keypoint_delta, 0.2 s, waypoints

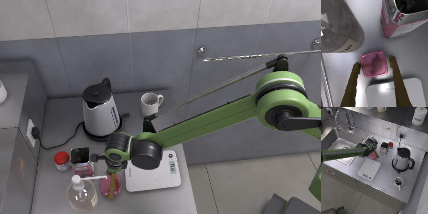R -180 1128 571, -20 98 -3, -13 0 99, 92. Camera 1145, 1 76 65, 100 -2 0

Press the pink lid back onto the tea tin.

R500500500494500540504500460
